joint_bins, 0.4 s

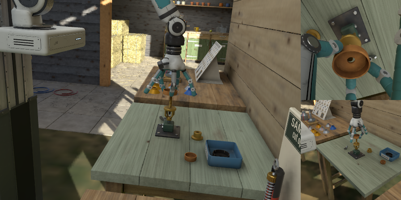R joints -16 40 106 0 34 -89, 558 140 183, 0 -1 -100, -26 96 0, 52, tips 0 -33 146, 99 -33 140, 20 28 146, -20 28 146, -90 -29 145. Torso joints 860. Base. Camera 669 -966 483, -16 94 -30, 98 19 6

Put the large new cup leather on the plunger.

126 130 124 128 130 130 59 128 128 128 128 128 128 128 128 128 128 128 128 128 128 128 128 128 128 128
